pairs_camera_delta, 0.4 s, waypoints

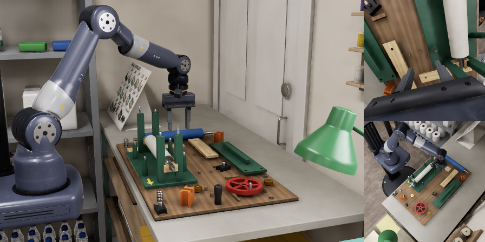R -11 19 1598, 0 97 24, -96 7 -27, 54. Base. Camera 1415, -1 -97 -25

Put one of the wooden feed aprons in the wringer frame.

position x=+67 y=+10 z=+136 rotation rx=+0.3 ry=+0.1 rz=-0.1 | base forward=+0 left=+0 turn_left=+0.0
